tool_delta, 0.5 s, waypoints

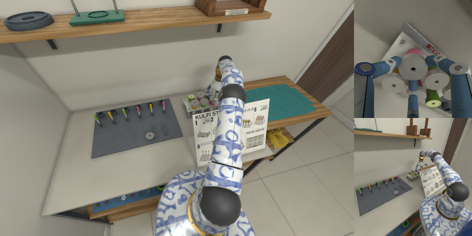R 243 643 709, -4 100 2, -91 -2 -41, 47, tips 0 -32 146, 29 16 147, -26 16 146. Base. Head -14 50. Camera 764, 0 77 64, 100 0 0

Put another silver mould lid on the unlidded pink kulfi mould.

R501500504504506500485t500509497i489492496m510494497 B500500500
